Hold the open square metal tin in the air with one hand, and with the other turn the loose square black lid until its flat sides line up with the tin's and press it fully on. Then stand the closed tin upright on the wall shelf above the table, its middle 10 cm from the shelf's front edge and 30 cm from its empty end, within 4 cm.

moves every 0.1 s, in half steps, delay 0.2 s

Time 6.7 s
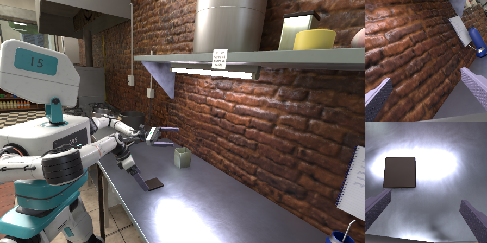C515 R460636459543586527547504412128e425567366 L497601527598489481487536408128e370598583

R513508552504488489500e507508517 L513546544473454504500e612454477
R511506550503490490500e508506534 L514544542473456504500e607476469
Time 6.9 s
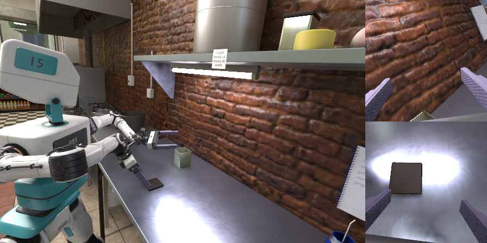C515 R461637465545585529550503414128e426568370 L499606531599489499502527404128e379592584

R510504547501492492500 L511544539473458504500e593494467
R507506542501492492500e506504521 L509540532478464503500e571506468
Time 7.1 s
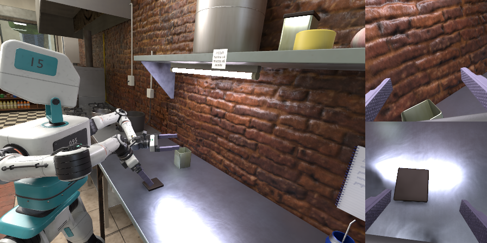C515 R462638470546582533554503416128e427569374 L500612536598491517518517403128e392587581

R506506533502492492500 L507530525482470503500e548514474
R505502525 L504522520487478502500
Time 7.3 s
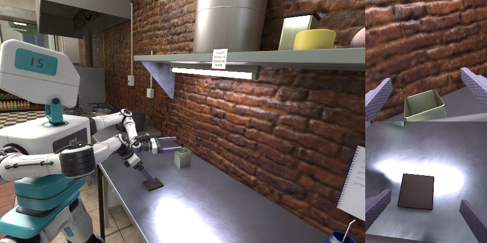C515 R463639476548581534557501418128e428570378 L501617540595495532532508406128e402586578

R503502518501498496500 L502516513491486501500
R503502511501498498500 L502508507496492501500
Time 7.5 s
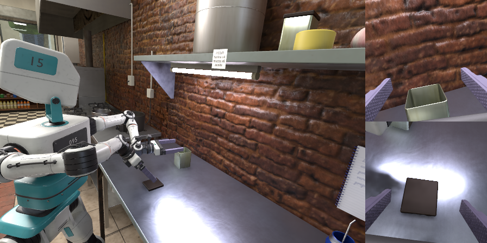C515 R464639479549579536559500419128e429571382 L502620543590498543543502410128e410588574

R501500503
hold
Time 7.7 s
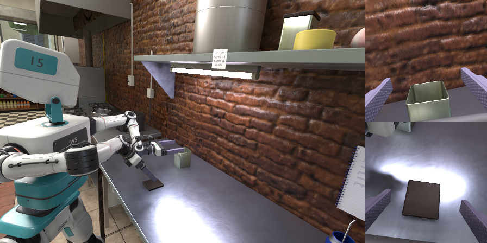C515 R464640481550579536560500420128e429571382 L502621544589499545545500411128e411588573

hold
R502502501
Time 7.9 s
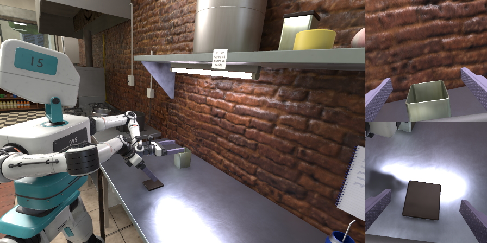C515 R464639481549579536560500420128e429571383 L502621544589500546546500411128e411589572

R503508503 L505508504
R506518506 L512518508
R513532513 L521532513
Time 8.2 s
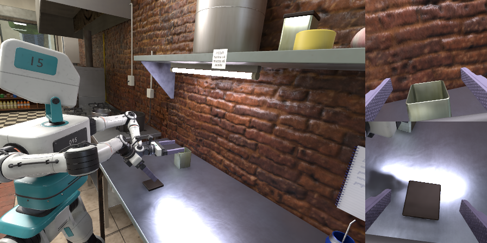C515 R465640481549579536560500420128e429571383 L502621544589500546546500411128e411589572

R520544517 L531544516
R519550519 L536552518
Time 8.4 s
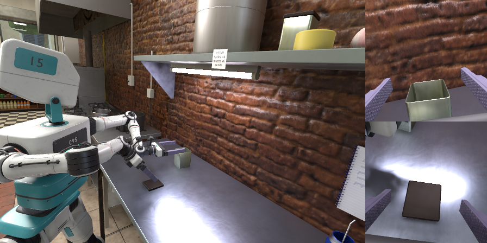C515 R465641482549579536560500420128e429572383 L504623545589500546546500411128e412589572

R518548516 L537556522
R513542513 L535554522499500502500
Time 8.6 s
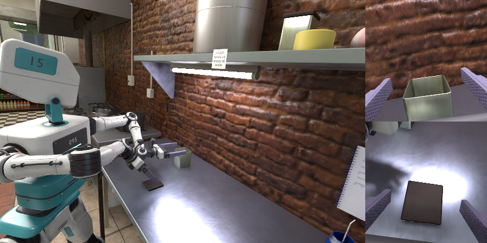C515 R467646483549579536560500420128e430575386 L507628546589499546546500411128e414590571

R508534507 L532548519
R503522503 L523536514
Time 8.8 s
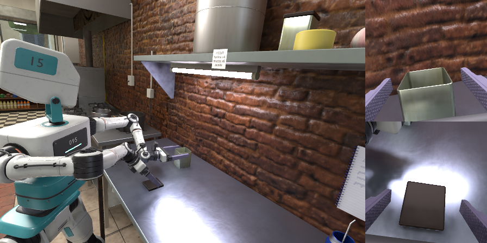C515 R469652485549579536560500420128e430579388 L511634549589499546546500411128e416593569

R500512500 L515522507
L507510504
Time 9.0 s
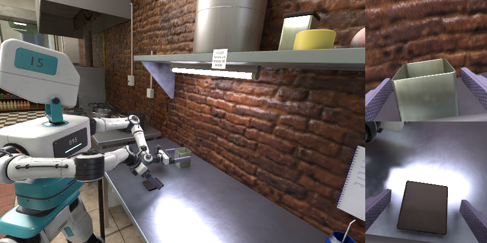C515 R470656486549579536560500420128e430581390 L515640551589500546546500411128e418595567

hold
R500500500 L500500500
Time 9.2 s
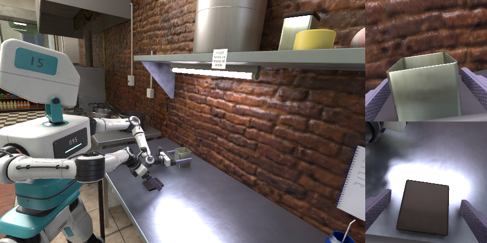C515 R470657486549579536560500420128e430582390 L516642552589500546546500411128e419596566

hold
R500500500500500500460 L500500500500500500460
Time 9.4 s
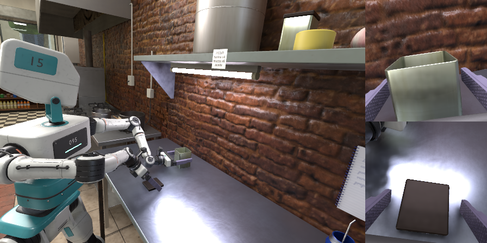C515 R470657486549579536560500420128e430582390 L517643552589500546546500411128e419596566

R500500500500500500460 L500500500500500500460
R500500500500500500460 L500500500500500500460
hold
L500500500500500500460
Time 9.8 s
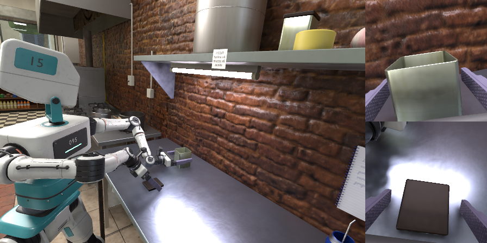C515 R470657486549579536560500420128e430582390 L517643552589500546546500411128e419596566

R500500500500500500460 L500500500500500500460
R500500500500500500460 L500500500500500500460
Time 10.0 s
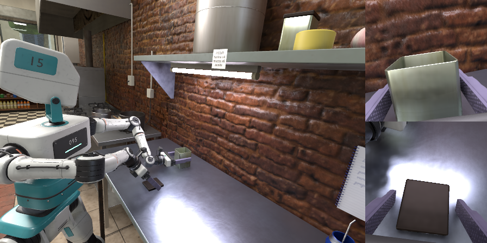C515 R470657486549579536560500420101e430582390 L517643552589500546546500411092e419596566

R500500500500500500490 L500500500500500500490
R500500500500500500490 L500500500500500500490
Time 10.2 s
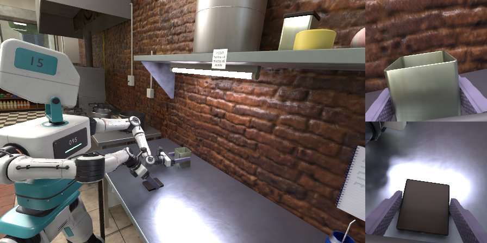C515 R470657486549579536560500420088e430582390 L517643552589500546546500411084e419596566

R500500500500500500490 L500500500500500500490
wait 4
R501488496 L497496491
R504472495500504500500 L496490480500502500500e505492497
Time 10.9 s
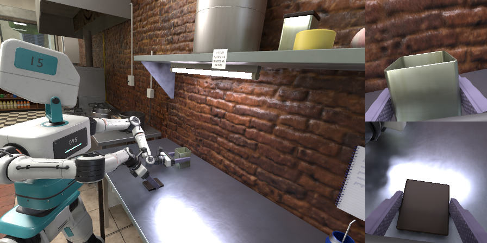C515 R470657486549579536560500420087e430582390 L517643552589500546546500411084e419596566

R506452489500508500500 L492478466500506500500e502488501
R507434485500510500500 L489472455500510500500e499488502
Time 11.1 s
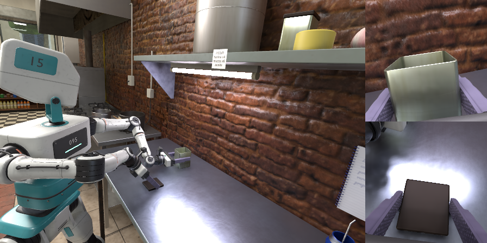C515 R470656486549579536560500420087e430582389 L517643552589500546546500411084e419596566

R511412480500514500500 L486464441501512498500
R512396476500518500500 L483458427501512498500
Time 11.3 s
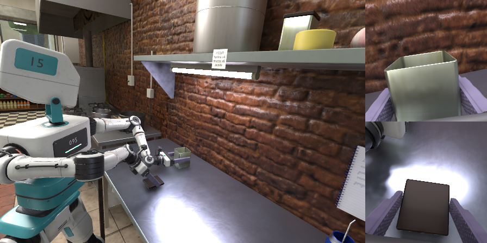C515 R471651485550579535557500418087e430579389 L516641548590501544544500410084e420594566

R512386475500518500500 L482452420500514500500
R513384473500518500500 L478452417500516500500
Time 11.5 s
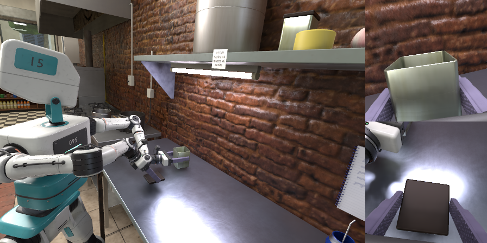C515 R473639482553579532551500414087e429570387 L514636540592500539539500408084e420593566

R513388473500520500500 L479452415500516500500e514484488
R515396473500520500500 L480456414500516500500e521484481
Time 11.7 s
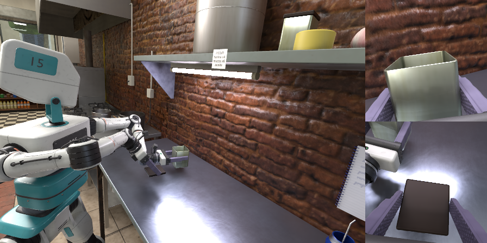C515 R474629480554579529547500412087e428567386 L512632533594500535535500406084e420592566

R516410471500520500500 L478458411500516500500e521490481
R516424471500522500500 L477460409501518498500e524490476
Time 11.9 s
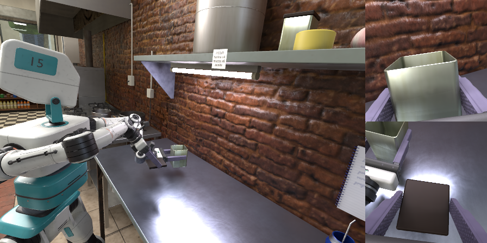C515 R475617477556579525540500408087e426560386 L510626523596500530530500404084e421590565

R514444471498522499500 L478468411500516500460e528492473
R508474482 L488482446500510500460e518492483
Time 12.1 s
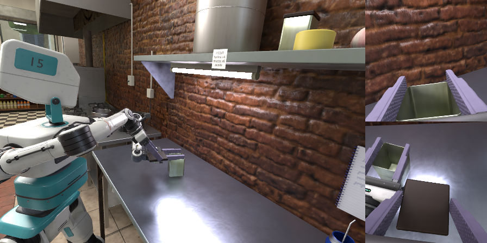C515 R477606474558579520533500406087e424555386 L507621513597501524524500403074e424589563

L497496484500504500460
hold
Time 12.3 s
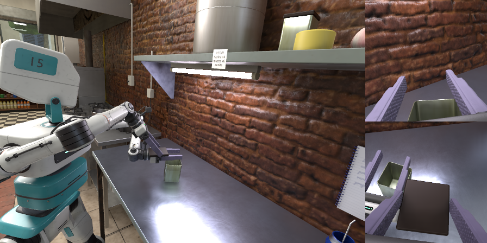C515 R478599470559579514524500403087e422551387 L505617502599501517517500401074e428588559

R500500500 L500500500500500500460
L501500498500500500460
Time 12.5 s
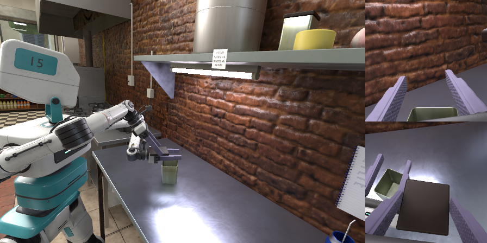C515 R479599470560579514524499403087e422551387 L504617501599500516516500401061e428587559

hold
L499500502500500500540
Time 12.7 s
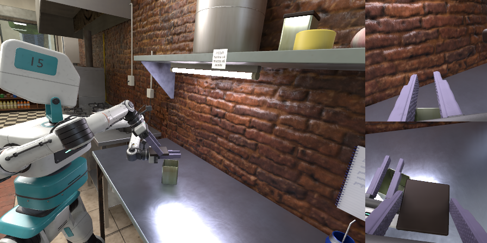C515 R479599470560579514524499403087e422551387 L504617501599500516516500401021e428587559

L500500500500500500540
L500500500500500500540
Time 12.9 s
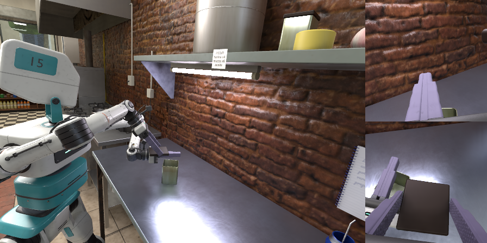C515 R479599470560579514524499403087e422551387 L505617501599500516516500401000e428587559

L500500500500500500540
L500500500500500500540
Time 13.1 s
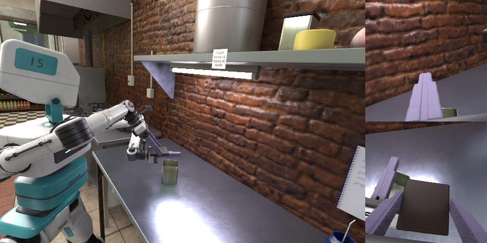C515 R478599470560579514524499403087e422551387 L505617501599500516516500401015e428587559

L500500500500500500540
L500500500500500500540
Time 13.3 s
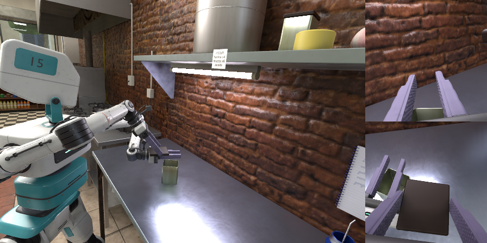C515 R479599470560579514524499403087e422551387 L504617501599500516516500401040e428587559

L500500500500500500540
L500500500500500500540
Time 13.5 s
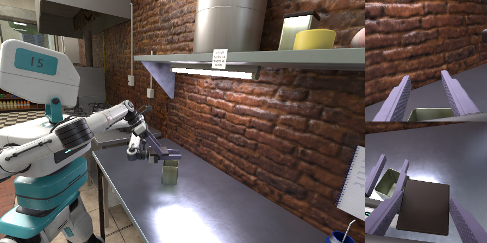C515 R479599470560579514524499403087e422551387 L504617501599500516516500401068e428587559

L500500500500500500522
hold
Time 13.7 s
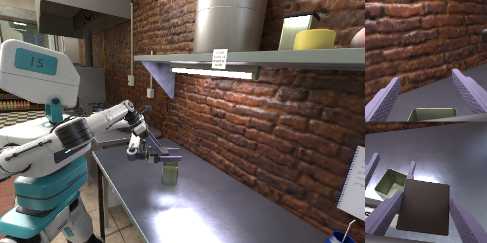C515 R479599470560579514524499403087e422551387 L505617501599500516516500401117e428587559

hold
hold
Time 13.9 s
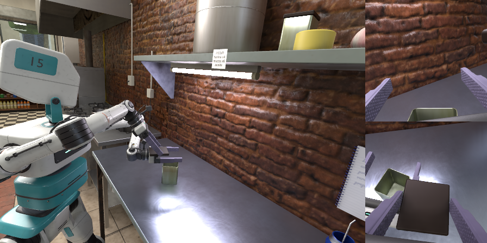C515 R479599470560579514524499403087e422551387 L505617501599500516516500401128e428587559

L498508499500502500500
L496518499500504500500
L494534498500506500500
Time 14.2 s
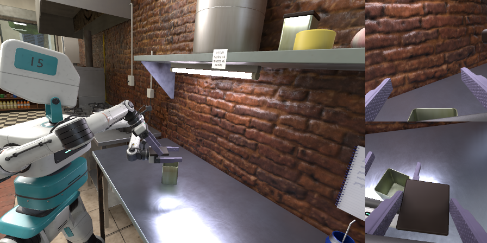C515 R479599470560579514524499403087e422551387 L504617501599500516516500401128e427588559

L493550496500510500500
L490562497500514500500
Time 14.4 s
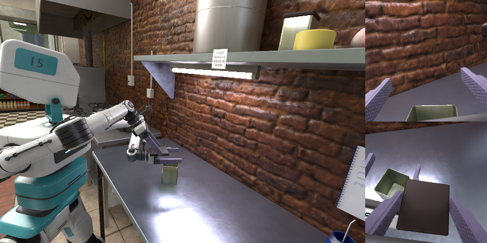C515 R478599470560579514524499403087e422551387 L504620501599500514514500401128e427589559

L489568496500514500500
L489566494500514500500e487536506
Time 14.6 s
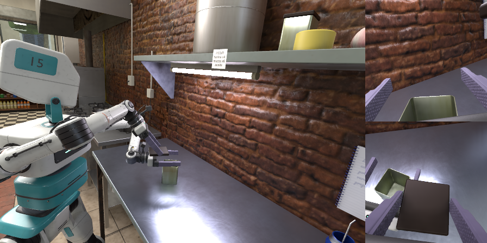C515 R479599470560579514524499403087e422551387 L503624500599500511511500401128e427591560

L491560495500512500500e487534508
L492546498500510500500e490524505
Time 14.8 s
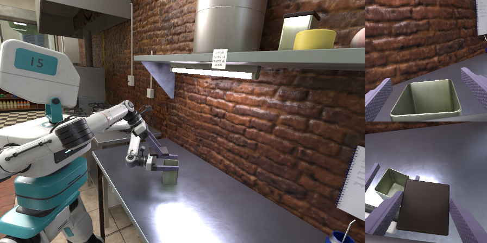C515 R478599470560579514524499403087e422551387 L502632500600500505505500400128e425594561

L495530496500508500500e493516502
L496516499e494508504
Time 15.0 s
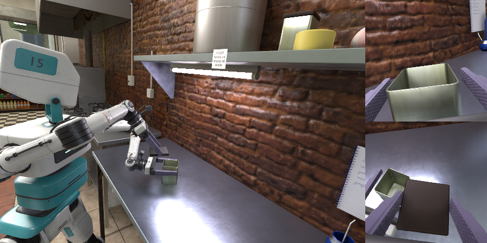C515 R479599470560579514524499403087e422552387 L501639500600500501501500400128e424598562

Le497504501
hold
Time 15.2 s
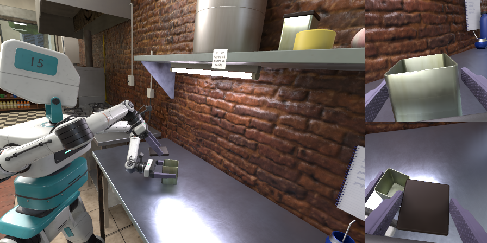C515 R479599470560579514524499403087e422551387 L500643499600500497497500400128e423600562

hold
L500500500500500500460
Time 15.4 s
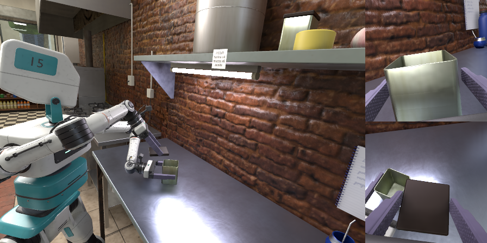C515 R479599470560579514524499403087e422552387 L500643499600500497497500400128e423600562

L500500500500500500460
L500500500500500500460
L500500500500500500460
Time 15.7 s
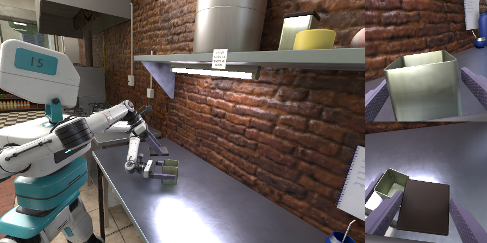C515 R479599470560579514524499403087e422551387 L500643499600500497497500400128e423600562

L500500500500500500460
L500500500500500500460
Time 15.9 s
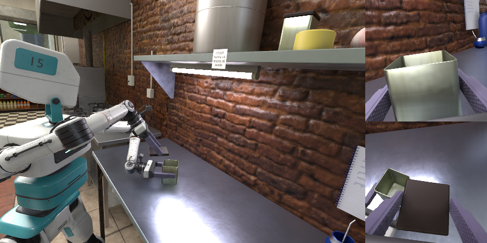C515 R479599470560579514524499403087e422551387 L500643499600500497497500400092e423600562

L500500500500500500460
L500498500500500500490
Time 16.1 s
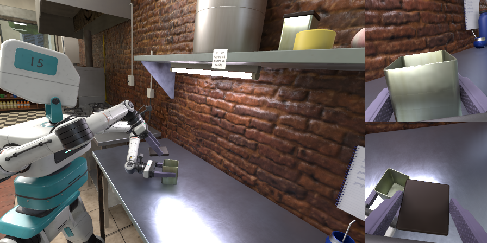C515 R479599470560579514524499403087e422551387 L500643499600500497497500400085e423600562

L500498500500500500490
L500500500500500500490
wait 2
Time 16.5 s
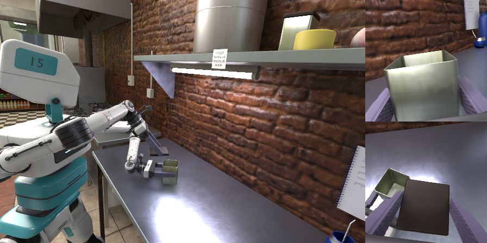C515 R479599470560579514524499403087e422551387 L500643499600500497497500400084e423600562

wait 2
R501502496500502500500 L499494491
R502506492500506500500 L496486480
R506512487500510500500 L495476463500502500500
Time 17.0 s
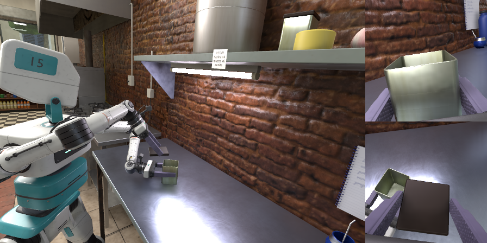C515 R479599470560579514524499403087e422551387 L500643499600500497497500400084e423600562

R507516483500512500500 L491468449500504500500
R511520478500516500500 L488458433500506500500
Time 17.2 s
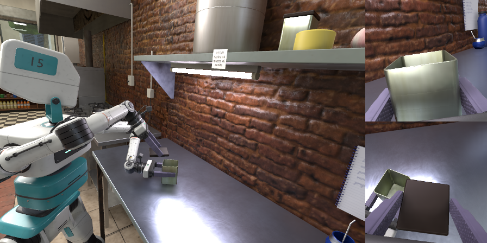C515 R479600469560579512521499402087e422552387 L500641496600500497497500400084e424600561

R513524473500518500500 L486450420500506500500
R514524471500520500500 L484452413498506499500e542496446
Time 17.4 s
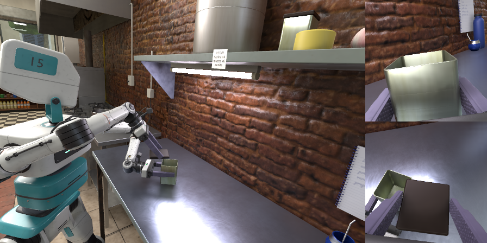C515 R480602466561579508514499401087e422552387 L498636487600500494494500400084e427600557

R514520469500522500500 L483456408499508497500e545494439
R512514470500522500500 L485462411501508498500
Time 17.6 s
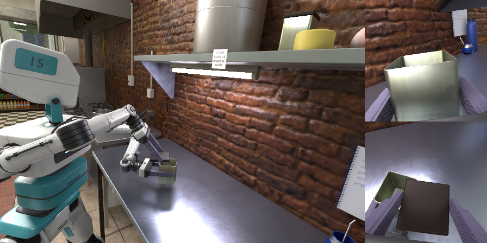C515 R482605463561579503506499400087e423553387 L496630478600501492492500400084e432599552

R511508472500520500500 L485472417500506500500
R510502476500516500500 L487484431500506500500
